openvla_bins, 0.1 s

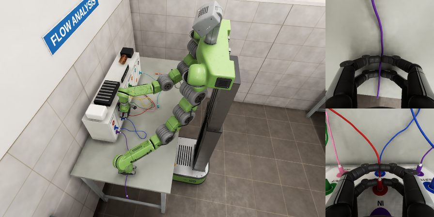R -291 52 1459, -10 61 78, -16 77 -62, 0, tips 19 -6 132, 18 4 132, -18 11 131, -18 -11 131. L -240 436 1297, 0 49 87, 100 5 -3, 0, tips 19 9 131, 18 -5 131, -18 -8 131, -18 9 131. Base. Camera 1284, 0 -63 -78

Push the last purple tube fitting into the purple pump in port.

128 128 128 128 128 128 0 128 128 128 128 128 128 128 128 128 128 128 128 128 128 128 128 128 128 1 128 127 128 128 129 128 128 127 128 128 129 128 128 128 128
